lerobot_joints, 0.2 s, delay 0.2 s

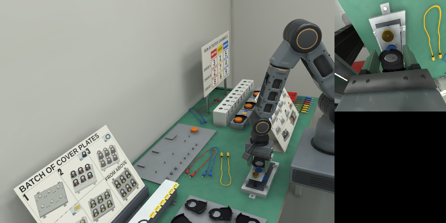R joints -30 24 141 0 16 120, 305 142 114, 0 0 -100, 100 0 0, 57. Torso joints 580. Base. Camera 34 1154 878, 50 -74 -44, -85 -51 -11
{"j1.pos": -29.9, "j2.pos": 23.6, "j3.pos": 140.8, "j4.pos": 0.0, "j5.pos": 15.7, "j6.pos": 120.0, "grip.pos": 61, "t1.pos": 579.5, "forward.pos": 0.0, "left.pos": 0.0, "turn_left.pos": 0.0}

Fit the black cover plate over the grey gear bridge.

{"j1.pos": -29.9, "j2.pos": 23.7, "j3.pos": 140.6, "j4.pos": 0.2, "j5.pos": 15.8, "j6.pos": 119.8, "grip.pos": 49, "t1.pos": 579.5, "forward.pos": 1.1, "left.pos": 0.0, "turn_left.pos": 0.0}
